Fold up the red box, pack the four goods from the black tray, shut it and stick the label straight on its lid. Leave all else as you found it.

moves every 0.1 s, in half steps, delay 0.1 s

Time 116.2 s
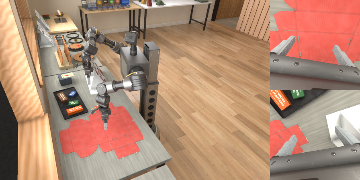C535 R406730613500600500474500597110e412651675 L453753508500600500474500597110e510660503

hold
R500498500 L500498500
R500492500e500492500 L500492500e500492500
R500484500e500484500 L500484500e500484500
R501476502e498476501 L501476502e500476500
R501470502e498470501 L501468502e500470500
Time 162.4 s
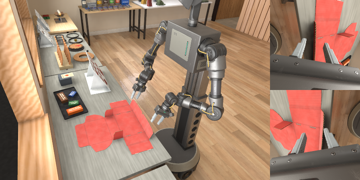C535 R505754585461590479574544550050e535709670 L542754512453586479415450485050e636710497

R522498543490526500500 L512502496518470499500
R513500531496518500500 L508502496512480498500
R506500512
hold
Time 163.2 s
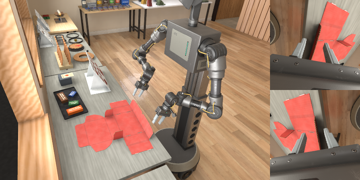C535 R509754593457588481581547536050e514697674 L545754511457588481419453465050e638712503

L498500502
L498500500
hold
hold
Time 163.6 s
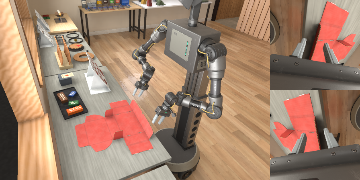C535 R509754592457588481581547536050e514697674 L544754511457588481419453465050e637712502

hold
R494518492498502500490 L486514493500502500490e521514573
R489536486498504500500 L477532485500504500500e527522627
R487546485500506500500e558536496 L481546483e513518625
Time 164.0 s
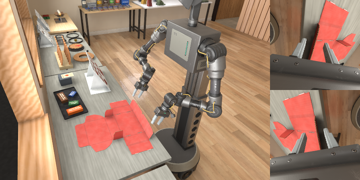C535 R508755592457588481581547535050e517698674 L543755510457588481419453465050e639714508

R483550485500506502500e550532490 L477550479500504502500e490512590
R477556481500504502474 L469556475500504502475
R479554483500504500500 L469556479
R478546489500502500500 L473550487502502500500
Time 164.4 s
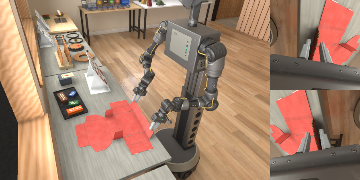C535 R504767588456588483582547532019e530706673 L537767506456588482418453468019e638717528

R486530495 L484532495
hold
L500500500
R500500500500500500486 L502500500500500500485
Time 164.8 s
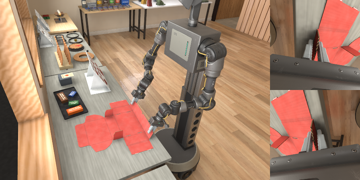C535 R502772587456588483582547532014e537709670 L534772505456588484418453468015e633717531

hold
R500500500 L500500500
hold
L500500500498500500500
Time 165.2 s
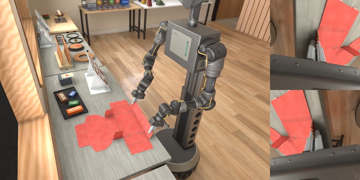C535 R502772587456588483582547532002e537709670 L534772505456588484418453468002e633717531

R496496498506488502500 L494498498494512498500
R490492494512474504500 L488494494488524494500
R486490491516466505500 L484492495484532491500
R486492491518464503500 L484494495482536489500
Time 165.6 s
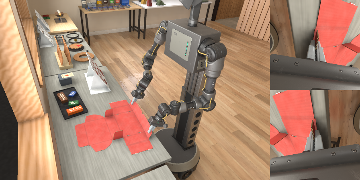C535 R500772586457588483577546544002e535709670 L532771504457589484413454480002e632717528

R486492489518464505500 L484494497482536491500
R488492490518464505500 L486492499484536491500
R488492490518464505500e488498492 L484492501484536491500
R490492488516464503500e490498490 L484492501484536489500
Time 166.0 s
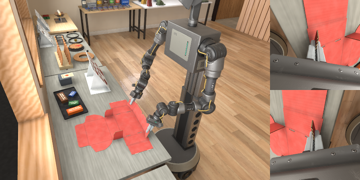C535 R498770584458589484561541568002e533709669 L529770504458589484409459508002e630717520

R491494486516464503500e492500488 L484494503484536489500
R491494486516464505500e495502484 L484496503484536491500
R493494484516464505500e495502482 L484496505484536491500
R493494484516464505500e493500482 L484496505484536491500
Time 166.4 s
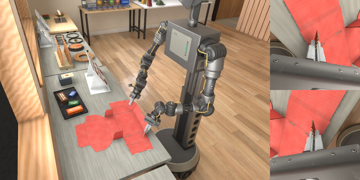C535 R496769582460590484543534584002e531708666 L526769504460590485412466533002e626716514

R495494484516464503500e495500480 L486496507486536491500
R495494484516464503500e495502478 L486496509486536491500
R497496482516464503500 L486496509484536491500
R497496482516464503500 L486498509484536491500
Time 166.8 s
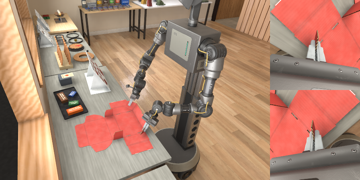C535 R494768578461591485515522596002e529708662 L522768506461591485424477561002e622715509

R501498482516462503500 L488498512486536491500
R501498482516464503500 L488498512486536491500
R501498482516464505500 L487498514486538491500
R503498482516464505500 L489500514486538491500
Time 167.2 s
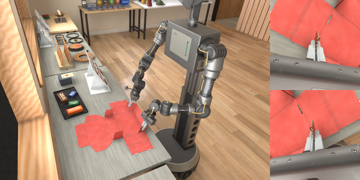C535 R494767575463592486492512599002e528709657 L520767508463592486439488578002e617714506

R505500482514464503500 L491500516486536491500e477492483
R503498482514464503500 L491500516486536491500e475492485
R505500482514462503500 L493502516488536492500e476492489
R507500484514462503500 L493502516488536492500e478494493
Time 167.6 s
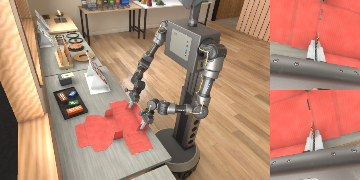C535 R495767571465592486462499593002e526708653 L518767512464592486466501594002e612712502

R509500484514464503500 L495502518488536492500
R509502484514464503500 L495502518488536492500
R511502486514462503500 L497504518488538492500
R511502486514462503500 L497504518488538492500
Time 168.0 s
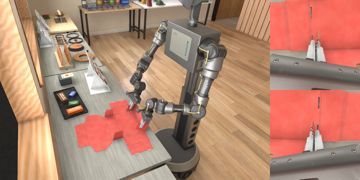C535 R496768568466593487442490581002e524707648 L517767515466593487488509599002e608711501

R513502486514464503500 L499504518488536492500
R510502488512464502500 L501504518488536494500
R504500494502486504500 L502502506496514500500
R498496504492514504540 L500498494504486506540
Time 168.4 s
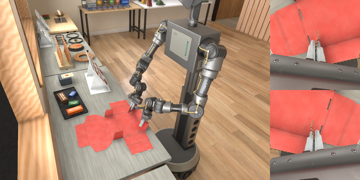C535 R498768565467594487422481560002e522706644 L517768518467594487517519597002e604710499

R494494512484532501540 L502496488510468512540
R493494514482536503540 L505496486511464514540
R491496520482536503540e485490533 L507496482511464514540
R489494524482536503527e483488535 L507494476511464514527
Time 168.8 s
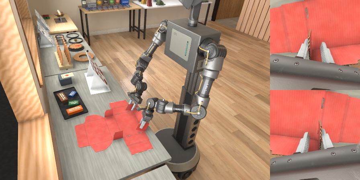C535 R497767567463592485437487577040e521706648 L517767516463592486495513599040e608710497

R489496528482534501500 L509496472511466514500
R491496530480534501500 L513496471512466512500
R491498530484526501500 L513496473510472512500
R493498526490518502500 L513498475508482508500
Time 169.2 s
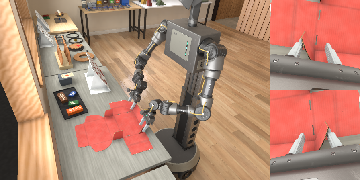C535 R495767573458589483459497591060e518703656 L519766510458589483469503595060e614709494

R495498516494510502500 L509500482504492504500
R498500506
hold
hold
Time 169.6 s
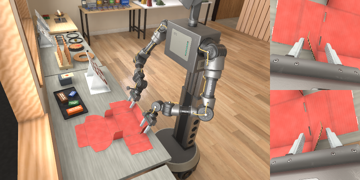C535 R494766576456588483464500593060e516702661 L521766507456588483464500593060e618709493

hold
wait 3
L502500500
hold
hold
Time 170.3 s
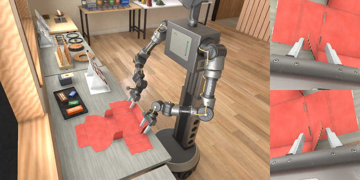C535 R494766576456588483464500593060e516702661 L521766507456588483464500593060e618709493

hold
R518460507498500506500 L518460507498498508500
R529424519495500514540 L534424507495498514540
R514420545493500518540 L541422478493500516540e547466432
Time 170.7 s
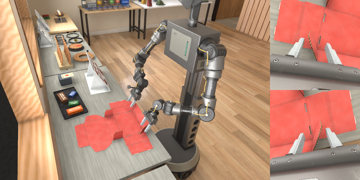C535 R496761577453587482464500593060e516701662 L523761508453587482463500593060e620709491

R483444565493500516540 L532442441493500516540e547462434
R453474562498500506540 L507472422498500506536e533484473
R436502545502500494533 L483502425502502496500e505510516
R428522539504500488500e580552543 L471522427504500488500e473518529
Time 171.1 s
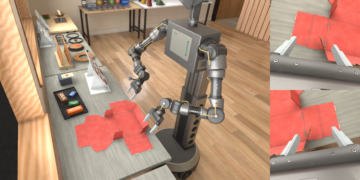C535 R492751587447582479464501593098e504689672 L527752496447583480464500593107e629703481

R421534535507500484500 L465534427507500484500e441512522
R419548519507500480500 L457548434509500480500
R426568503507500476500 L448566446513500477500
R438574494507500472500 L451576462515500475500
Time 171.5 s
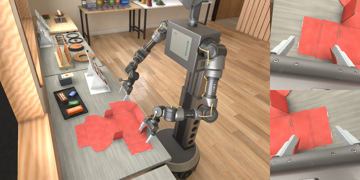C535 R476760593458589482464501593110e517698675 L520760482457589484464499593110e619706485

R464576495509500468500 L469576481513500471500
R488560500509500474500 L490558494509500474500
R500528502505500486500 L500528500505500486500
L504506500
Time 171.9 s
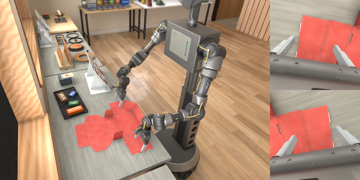C535 R469774592476596488464503593110e513700661 L514774479474596493464497593110e599703487

hold
L502500500500500500500
R500502498
R498510498 L498510500502500500500
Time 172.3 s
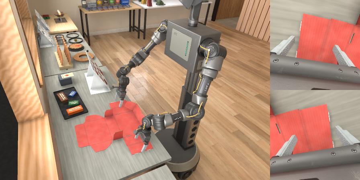C535 R469774593477596488464503593110e513699660 L514774479475596493464497593110e598703487

R498518498498500498500 L496518500504500500500
R498524498496500498500 L496522500506500502500
R498524496494500498500 L496522500506500502500
R500516494 L496516506
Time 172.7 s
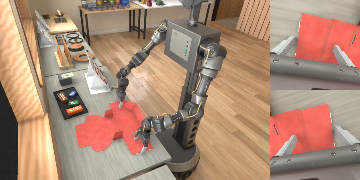C535 R469778592478597486464505593110e513700660 L513778479474596496464494593110e597702487

R502506490 L493506514502500500500
R505508484 L491506520
R507506480 L489506522
R507506482 L491504518502500500500
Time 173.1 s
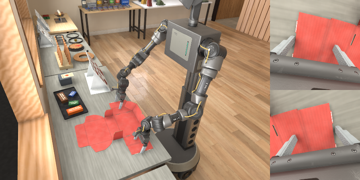C535 R469779591477596487464504593110e513700659 L512778480474597495463495593110e596702488

L494500512498500500500
L496498512494502498500
L494494512490502496500
L493488514484502493500
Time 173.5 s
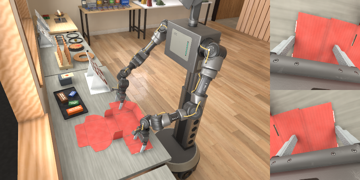C535 R469779591477597488465503593110e513700658 L512778481476597491463499593110e595703489

L491482516480500493500
L491478520484500495500
L489474522492502498500
L489472528496502500500
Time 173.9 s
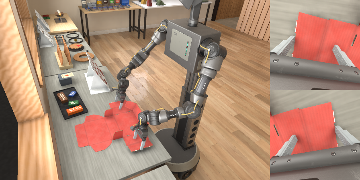C535 R469779591477597488465503593110e513700658 L512774482482595476463516592110e594702490

L487472531498502502500
L485476533500502506500
L485480535504504512480
L484486537505504516500
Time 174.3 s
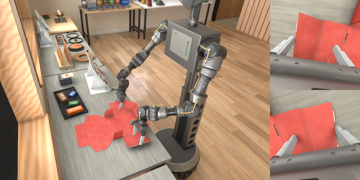C535 R469779591477597488464503593110e513700658 L510768486481594472463519591110e593703492

L482494539505504518460
L482506539497506516465
L485518535490506512460
L487508518480504507500
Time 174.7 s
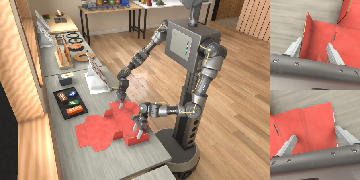C535 R469779590477596487464504593110e513700658 L508766493470590469464519591063e596703490

L493506518476506505480
L498506510476504501500
L500506504480502497477
L502506494488500498500
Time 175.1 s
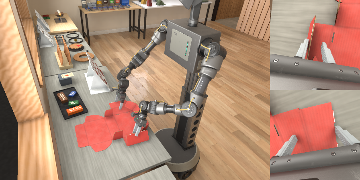C535 R469779590477597487464504593110e513700658 L507767495467584457466532588037e590699485

L507506482496500498500
L509502474
L509494472
L507494480
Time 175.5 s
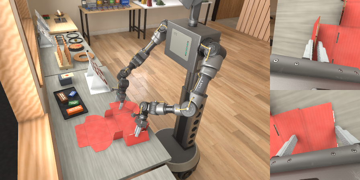C535 R469779590477597487464504593110e513700658 L508767492469582452467538586014e589697484

hold
hold
L498502500500500500486
hold
hold
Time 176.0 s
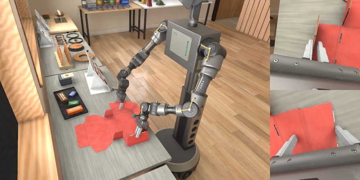C535 R470779590477597487464504593110e513700658 L509767490469582452467537587014e591697482

hold
hold
R504506490
R505504486
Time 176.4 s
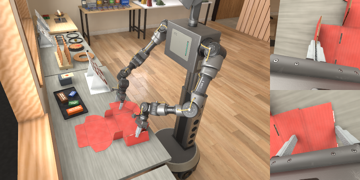C535 R470779590477597487464504593110e513700658 L509767490469582452467538586002e591697482

R505502486496498500500
R505500486500498500500
R504498490506500502500
R504494490512500504500 L498500504
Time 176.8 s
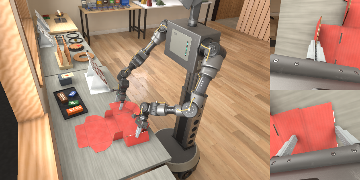C535 R470779589477597489464502593110e513700657 L509767489469582451466539586002e591697482

R504488490516500507500
R504484488520498509500
R505478484518498507500
R507472482512500504500
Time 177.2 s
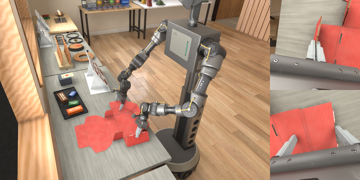C535 R470776588471596502464487592110e513701651 L509767489469581451466539586002e591697482

R509468476
R511470474502500504500
R513472471498498506500
R513476469492498508480
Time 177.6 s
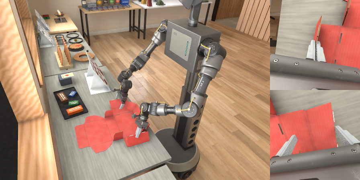C535 R471770585468594507465481592110e514702646 L509767489469581451466539586002e591697482

R515482465488498510500
R516488463488496512460
R515498465493496514460
R515512465499496514460
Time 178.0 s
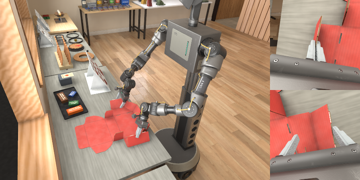C535 R473765581460592504465481592096e515702646 L509766488470581450466540585002e591697482

R515526467505494516465
R501510482513496521472
R504506490515496517500
R504504494514498511500
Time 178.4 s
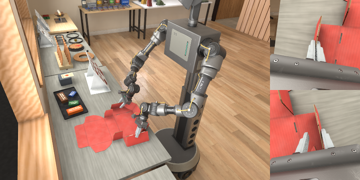C535 R475767575447584510466468588036e510699642 L509767489469582452467538586002e591697482

R502500498508498504500
R502500498
R502500498500500500500
hold
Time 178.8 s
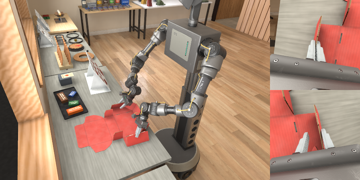C535 R475767575444582514466462586036e510698638 L509767489469582452467538586002e591697482

hold
R498504508500500500478
R493506520
R489500528
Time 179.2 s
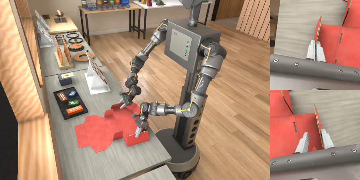C535 R475768576444581514467462586036e510698638 L509767489469582452467538586002e591697482

R489494530
R493494520
hold
hold
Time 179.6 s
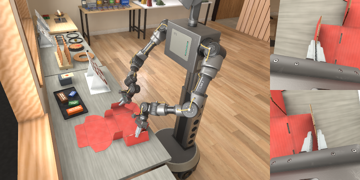C535 R473767581444582514467462586014e509698643 L509767490469582452467538586002e591697482

R500500498500500500486
hold
hold
hold
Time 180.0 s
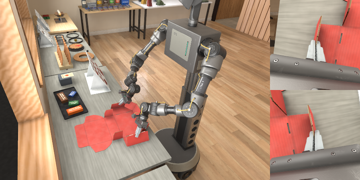C535 R473767581444582514467462586002e509698643 L509767490468582452467537587002e591697482

hold
hold
R504482496 L502482504
R508462494 L504464510
R514452489 L503452518
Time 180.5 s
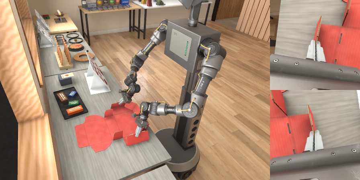C535 R474764580444581515467462586002e510698643 L509764490469582452467538586002e592697482

R519452485 L501450524
R521452479 L499452530
R521456473 L497456532
R521460469 L494460538
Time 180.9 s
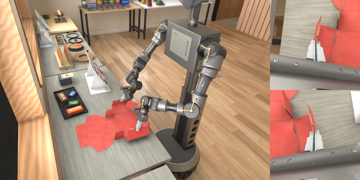C535 R477756578444581515467461586002e516702643 L509756494469582452467538586002e593699484

R519470473498500498540e525512469 L495470534502500500540
R506498498498500500540e508504492 L504498508502500500540
R491528528496500500540e487496529 L513528475502500502540
R480548551486500493540e471488571 L520548449514500507540
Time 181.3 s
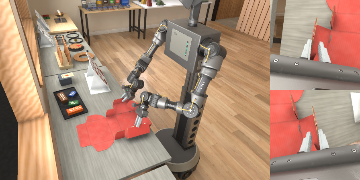C535 R479752575444582514467462586027e520704638 L509751498469582452467537587027e593701487

R478548557472500489500e466478599 L520550441528500511500e569508475
R480528557465500487500 L522530445535500513500e580518493
R478500545465500487500 L514500453535500513500e566524513
R459474512471500487500 L479472463528500511500
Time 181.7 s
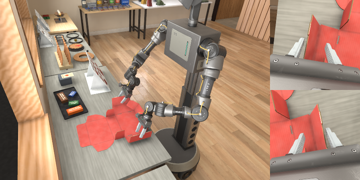C535 R475759586450587498465481592060e514701656 L513759487463587469464517592060e605702483

R441458478478500491500 L441458476520500509500
R432456451484500493500 L418456489516500505500
R438466441490500492476 L416468501514500501476
R467490427496500490500e475490419 L427488531510500496500
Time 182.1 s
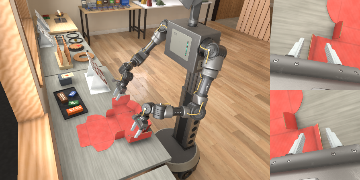C535 R463751581456588485464498593060e513700658 L502751483458589482464502593060e600704489

R496510412500500490500 L437508562504500492500
R510520404504500490500 L443520578502500488500
R510520410504500490500 L445520572504500488500
R504514444504500492500 L464514545
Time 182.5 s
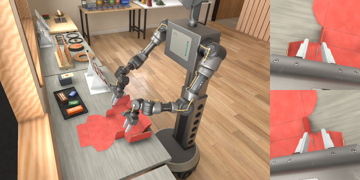C535 R462753563463592486464500593036e509697639 L488753495464592486464500593036e584701496

hold
R502498498
hold
hold
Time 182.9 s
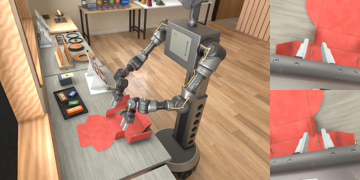C535 R462755558465593487464499593036e508695631 L485755499466593487464500593036e578699499

hold
R498502500 L498502500
R498502500 L498502500
L498500500
